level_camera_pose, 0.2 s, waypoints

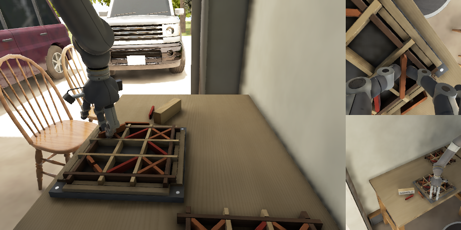R -219 334 589, -6 99 9, -64 -11 76, 6, tips 0 -16 176, 30 114 166, 0 13 179, -30 108 170. Base. Camera 396, -1 44 90, 100 3 0
R445583397494599509436489576006t500500500i500500500m500500500r500500500 B500500500

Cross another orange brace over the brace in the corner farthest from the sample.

R446584398493599507436490576000t500505498m500493497
